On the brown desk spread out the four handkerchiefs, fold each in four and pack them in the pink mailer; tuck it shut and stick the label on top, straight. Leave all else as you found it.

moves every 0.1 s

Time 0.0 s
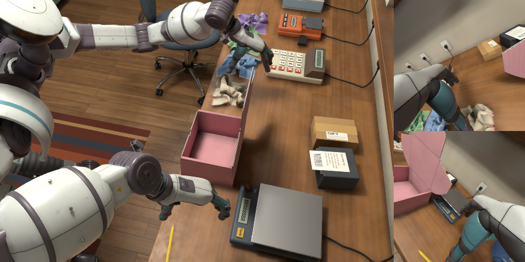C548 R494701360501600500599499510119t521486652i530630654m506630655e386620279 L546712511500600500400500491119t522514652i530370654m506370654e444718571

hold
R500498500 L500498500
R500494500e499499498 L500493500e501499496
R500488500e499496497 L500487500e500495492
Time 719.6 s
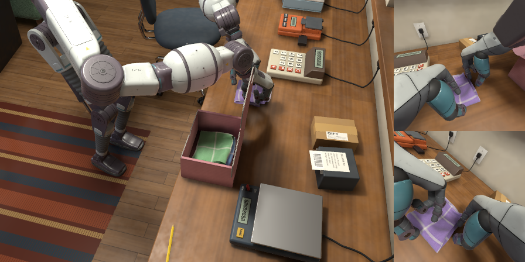C548 R552737499487599503599513508010t522536653i524580655m508554592e431667444 L541737520478590462404487525017t521468653i523415655m509446593e501694661

R499508501 L496513499500500501500
R499508500 L498512500
R500504500 L500507500
hold
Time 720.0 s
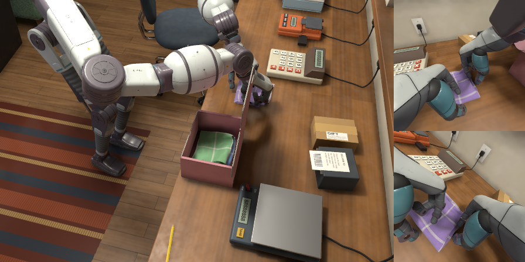C548 R552740499486599502599514509011t522536653i524580655m508554593e431668445 L540741519477590462404486525017t521468653i523415655m509446593e499695660

L500501500
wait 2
L500501500
R500501500 L500502500
R500503500 L500503500
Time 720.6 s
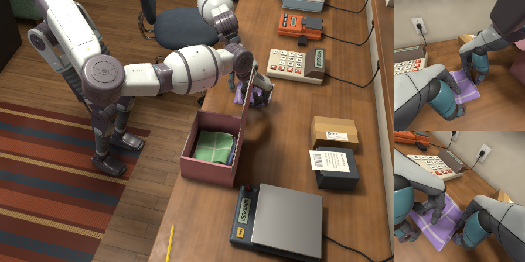C548 R552740499486599502599514509011t522536653i524580655m508554593e431668445 L540742519477590462404486525017t521468653i523415655m509446593e499696660

R500503500 L500503500
R500503500 L500502500
R500500500i499501500 L500499500
hold
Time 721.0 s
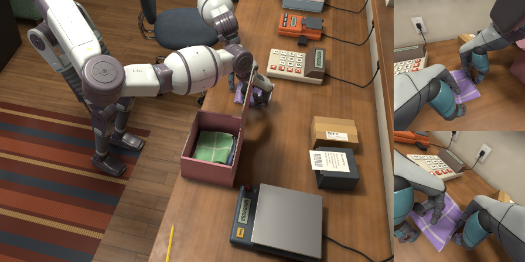C548 R552741500486599502599513509010t522536653i523579655m508554593e431669445 L540742519477590462404486525017t521468653i523415655m509446593e499696660

Ri499502500
hold
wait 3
L500502500
L500503500
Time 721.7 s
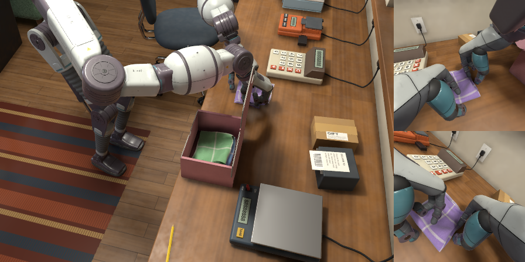C548 R552741499486599502599514509011t522536653i523581655m508554593e431669445 L540742519477590462404487525017t521468653i523415655m509446593e499696660

L500503500
L500500500
hold
Ri500501501
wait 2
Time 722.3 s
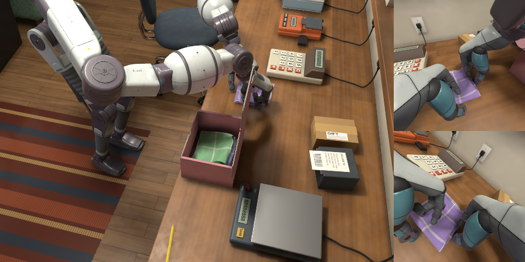C548 R552741499486599502599514509011t522536653i523581655m508554593e431669445 L540743519478590462404487525017t521468653i523416655m509446593e499696660

hold
R500501500
R500502500i499500500 L499501500
L497501501
R500502500 L496501501
L495501501
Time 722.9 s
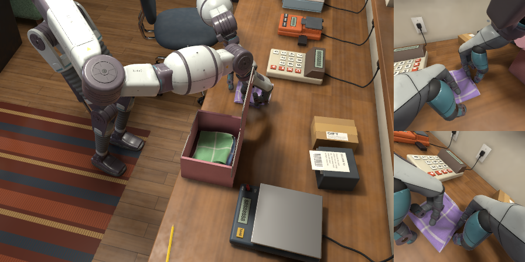C548 R552741500486599502599513509011t522536653i523580655m508554593e431669445 L539743520478590462404487525017t521468653i523415655m509446593e498696661

L494501501
Ri500501499 L494501501
L494501500i500501499
L494501500
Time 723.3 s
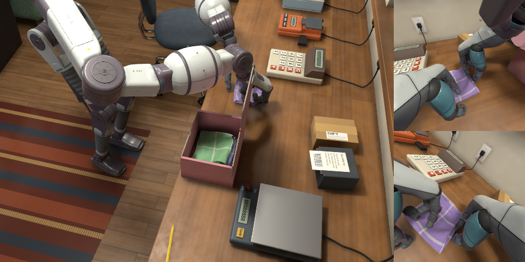C548 R552741500486599502599513509010t522536653i523580654m508554593e431669445 L536743520478590462404487525017t521468653i523416654m509446593e497697662

Ri499502500 L493501500
Ri499502501 L493500500
L494500500
Ri499502501 L495500499i500500501
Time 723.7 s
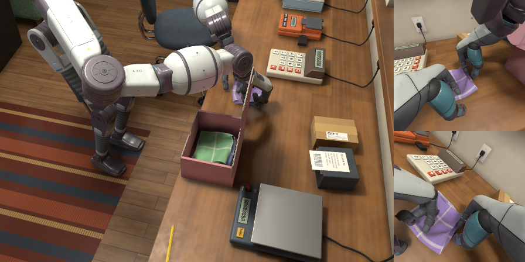C548 R552741500486599502599513509011t522536653i523580655m508554593e431669445 L533743520478590462404487525017t521468653i523416654m509446593e496698662

L495501499
L496501499
L498501500
L499501500
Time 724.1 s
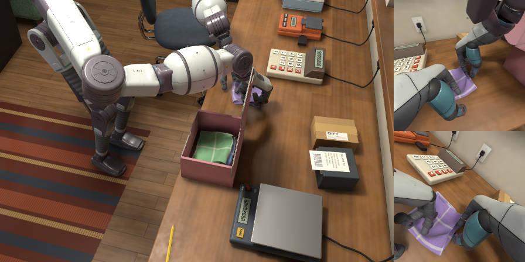C548 R552741500486599502599513509011t522536653i523580655m508554593e431669445 L532743520478590462404487525017t521468653i523415655m509446593e496698662

hold
Ri499503500
hold
Rt500498500i499505500 L500500500
R500498500t500497500i499506501 L500498500501501500500
R500494500 L501493501501502499500
R501488500500502500500t500495500i498508500 L502486503501503498500
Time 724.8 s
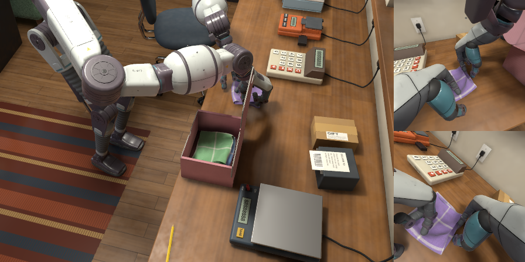C548 R552740499486599502599514509016t521534653i522585655m508554593e431668445 L532741520478590463404487526017t521468653i523416655m509446593e497697662

R500485501500503500500t500493500i499506500 L502480506501505497500
R497486503500504500500i500503500 L505477510502507496500e512482512
R493490505500506500500 L509477514502508495500e513478515
R490493508501506500500 L514477517502509495500
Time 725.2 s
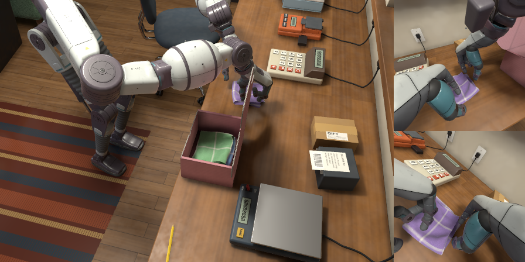C548 R551734501487599503599513502024t521527653i522590655m508554593e430667444 L534733525480592467406492534017t521468653i523416655m509446593e501691667

R487495511501506500500 L517478518502509495500
R486496513501507499500 L519479518503509494500
R487498514500507499500 L519480517502510494500
R488500515500506500500t500497500i499502499 L519480516502510494500
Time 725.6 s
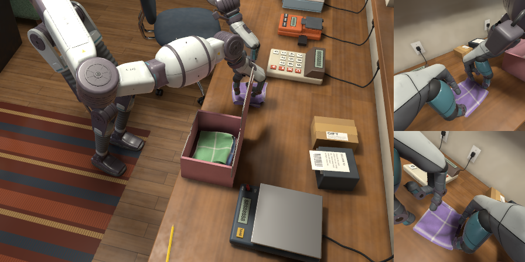C548 R546732506488599506599512493025t521527653i522590655m508554593e427669443 L542724532484595473412499547017t521468653i523416655m509446593e505682674

R489501517501506500500e500504502 L519480515501511494500
R490502519501506500500 L520481514501511493500
R490502519500506500500i500501500 L522482514501511493500
R491503519500506500500 L522482512501512493500
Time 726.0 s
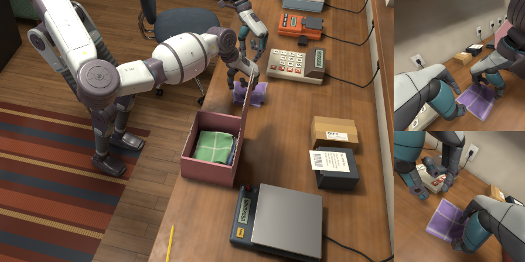C548 R541733513489599508598512484028t521524653i522592654m508554593e427672445 L551716538490597477421507560017t521468653i523416655m509446593e508673680

R492504517501506500500 L522482510501512493500e507478510
R493505513501505500500 L521483508500511493500e507479508
R495505509500504500500 L520483505500511494500
R497507505 L518484504500512494500
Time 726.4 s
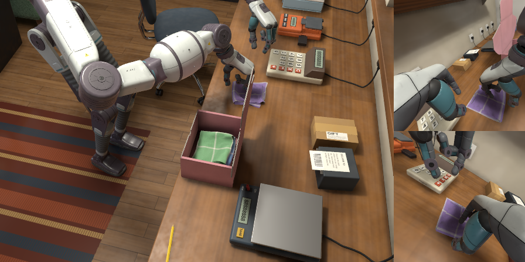C548 R538735519490599509596512476028t521524653i522592654m508554593e427675447 L560708542496598478433514573017t521468653i523416655m509446593e511665683

R498508504500501501500 L518485502499512494500
R499509502500501501500 L516487501499511495500
R499509501500501500500 L514489500499510496500
R500507500 L510492500499507497500
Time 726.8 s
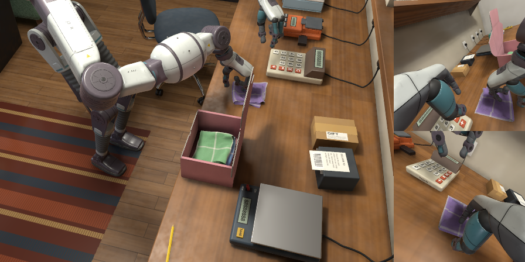C548 R538738520489599510596513475028t521524653i522592654m508554593e427677449 L567703542500597478447519583017t521468653i523416655m509446593e513660683

R500504500 L506495499499504499500
hold
hold
hold
